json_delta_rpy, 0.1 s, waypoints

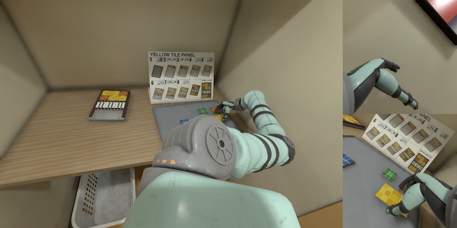R -130 -728 887, 24 13 -96, 48 -88 0, 39, tips 12 4 105, 13 74 106, 5 37 62. L 346 285 990, 79 -59 17, -55 -80 -25, 81, tips 13 10 103, 18 -89 104, 3 -89 105. Base. Head -78 41. Camera 57 -84 1402, 9 -74 -67, -97 -21 10

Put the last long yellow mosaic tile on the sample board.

{"right": {"position": {"x": -0.4, "y": -7.1, "z": -17.8}, "thumb": {"thumb_x": 0.1, "thumb_y": 0.0, "thumb_z": 0.0}, "index": {"index_x": 0.0, "index_y": 0.2, "index_z": 0.0}, "middle": {"middle_x": -0.3, "middle_y": -0.8, "middle_z": -0.4}}, "left": {"position": {"x": 0.5, "y": 0.0, "z": -0.3}, "rotation": {"roll": -0.1, "pitch": -0.1, "yaw": -0.1}}, "head": {"pan": 0.1, "tilt": 0.0}}
